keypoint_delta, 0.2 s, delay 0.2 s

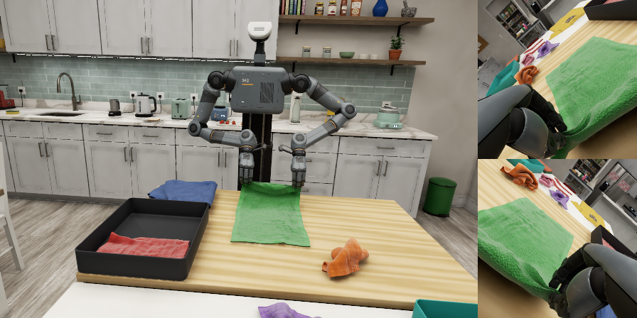R 63 503 1352, -1 100 -4, -7 -4 -100, 3, tips 17 41 121, 25 60 124, 6 60 124, -13 56 121. L 285 503 1326, 1 100 -6, 8 6 100, 0, tips 16 -41 122, 24 -57 125, 6 -59 126, -13 -50 121. Base. Camera 1388, 1 28 96, 100 -3 0

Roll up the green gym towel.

R502527525500500507501502515t502510496i499491497m500497499r500500500 L502527525500500509501503518t505472486i498521490m500512494r500500500
